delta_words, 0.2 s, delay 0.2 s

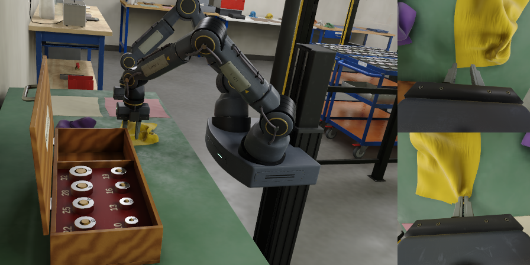R -222 589 1575, 4 99 -14, -96 0 -29, 2. L -174 579 1364, -3 100 9, 96 0 29, 31. Base. Camera 616, 5 37 93, 99 -12 0

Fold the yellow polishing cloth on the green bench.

R right 0 tipaway 0 close 2 L left 1 down 20 away 1 tipaway 0 B500500500
